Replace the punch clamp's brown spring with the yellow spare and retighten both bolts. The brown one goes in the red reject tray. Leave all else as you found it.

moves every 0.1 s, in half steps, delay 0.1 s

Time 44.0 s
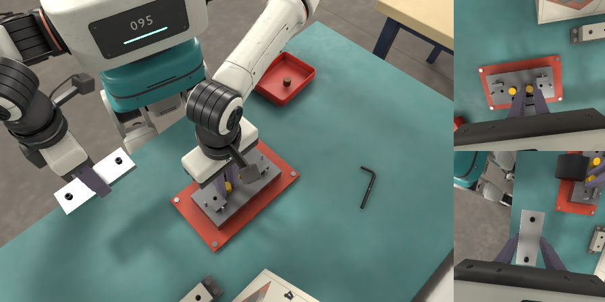C560 R428636312500600500565500424056e354579322 L490652313500600500424500435019e530578377

hold
hold
L500498502500500500511
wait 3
L500500500
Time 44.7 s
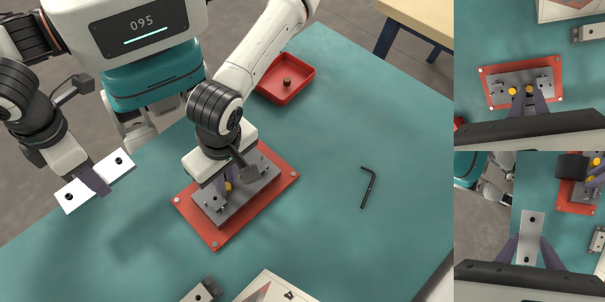C560 R428636312500600500565500424056e354579322 L490652313500600500424500435024e530578377

hold
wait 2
L500492502
L501482504
L506464511e502476514
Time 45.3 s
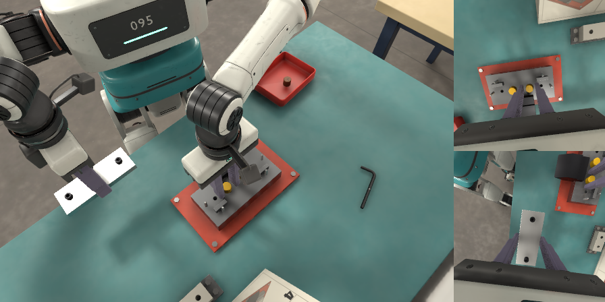C560 R428636312500600500565500424056e354579322 L490651313500600500424500435030e530578377

R502494502 L512450522
R513494504 L522440543
R531496503 L533438561500500500503
R558494504 L542444576
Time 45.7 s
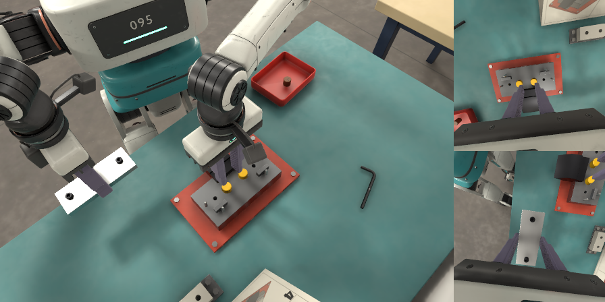C560 R429636312500600500565500424056e355579322 L493642318500600500424500435030e532572383

R578494507 L545458584502500500508
R591496509 L548476589e554486578
R595496508 L551492595502500500513e557494585
R597494508 L551498597e558506587
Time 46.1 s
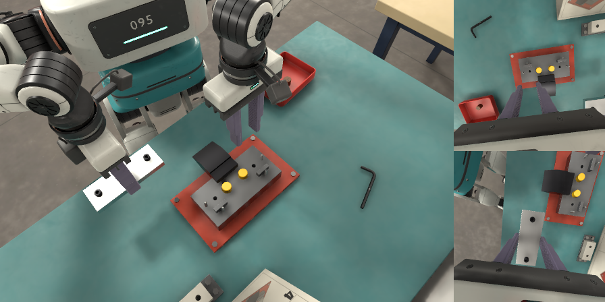C560 R444636314499600500565501424056e370576318 L502632335500600499424500435038e544567398

R597494508 L552500599502500502505e554514590
R597494508 L552502599
R597494508 L552502599502500500506
R597496508e594500518 L553500596
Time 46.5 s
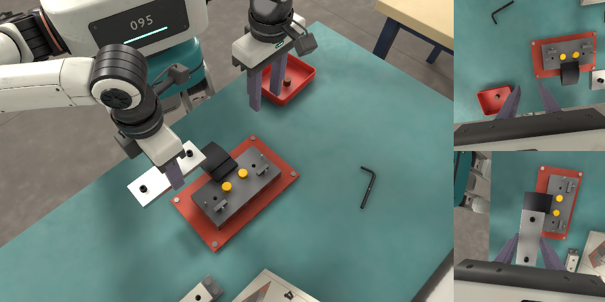C560 R465636315499600501565501424056e391574318 L513632356499600499424499435048e557570419

R594498506e594502524 L553500596502500500504
R588508505e586510526 L551502595
R576516505e575518524 L546502587
R555518503e554516517 L534500565
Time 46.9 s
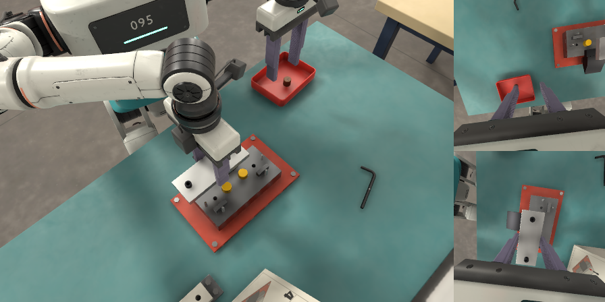C560 R486637317499600501565501424056e412575323 L524632377499600498424499435058e564580440

R533514500e532512511 L522500543
R514506498e513506504 L512500522
Re502500502 L503500508502500500503
hold
